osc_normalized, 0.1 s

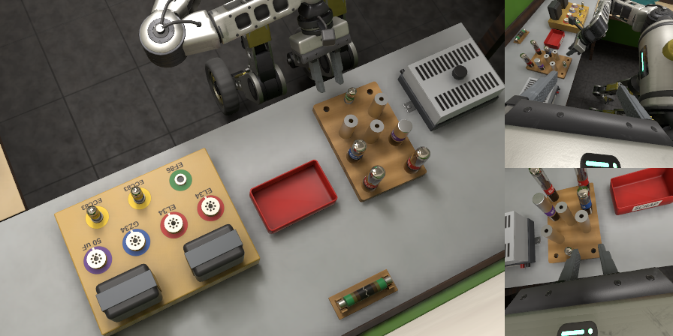R 413 -125 907, 64 4 -77, 7 -100 0, 34. L 258 157 1147, 13 -80 -59, -99 -10 -8, 110. Base. Camera 857 -545 1989, -29 17 -94, 41 91 4

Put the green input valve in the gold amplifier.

[-0.009, 0.090, -0.035, 0.000, 0.000, 0.000, 0.38, 0.000, 0.000, 0.000, 0.000, 0.000, 0.000, -1.00, 0.000, 0.000, 0.000]
